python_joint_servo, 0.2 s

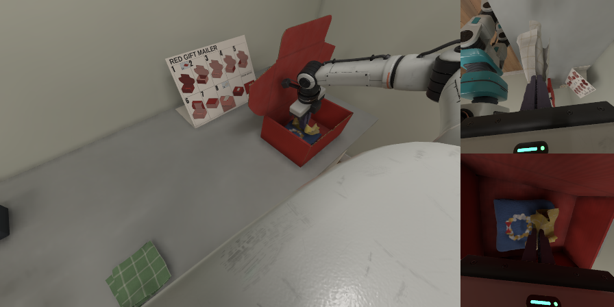R joints 89 76 -113 80 72 -68 8, 424 -633 71, 2 -34 -94, 6 -94 34, 5. L joints 39 89 -18 101 137 -95 -64, 359 330 370, 4 -71 -71, 100 6 0, 2. Torso joints 397. Base. Head -36 50. Camera 132 -45 581, 52 -38 -77, -59 -81 0
right.servo_j([1.549, 1.332, -1.964, 1.393, 1.262, -1.181, 0.138])
right.gripper.move(0.005)
left.servo_j([0.681, 1.554, -0.311, 1.762, 2.385, -1.652, -1.125])
left.gripper.move(0.002)
torso.move(0.397)
base.move(0.000, 0.000, 0.000)
head.move(-0.628, 0.873)

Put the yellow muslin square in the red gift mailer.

right.servo_j([1.532, 1.324, -1.966, 1.420, 1.249, -1.174, 0.180])
right.gripper.move(0.006)
left.gripper.move(0.000)
head.move(-0.625, 0.874)
